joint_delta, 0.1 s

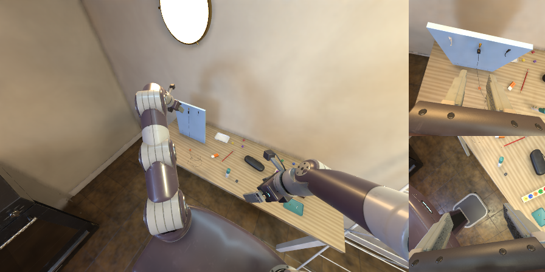R joints -23 -13 10 137 29 36 118, 275 -30 458, 9 34 -93, 90 -44 -7, 94. L joints 41 58 -10 75 39 37 111, 581 536 386, 58 0 -82, 0 -100 0, 38. Torso joints 893. Base. Camera 10 40 967, 58 32 -75, 48 -88 0

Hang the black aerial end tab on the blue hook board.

done
